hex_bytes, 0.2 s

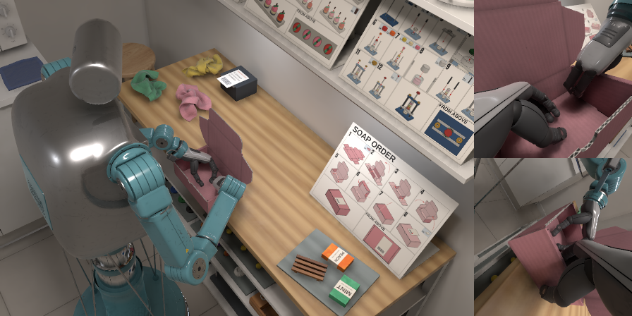R 5 1343 1120, 33 91 23, -57 0 82, 26, tips 16 30 123, 21 70 125, 4 71 125. L -78 1348 1193, 22 88 -42, -93 6 -37, 21, tips 15 -29 124, 21 -65 125, 4 -65 125. Base. Camera 2170, 2 72 70, 100 -2 0

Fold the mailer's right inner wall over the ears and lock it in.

8057F1806800800800E7E80281E7F98027D77FC8007ED7FD800800800800800800AF080080080080080080080D7FC80B800800800
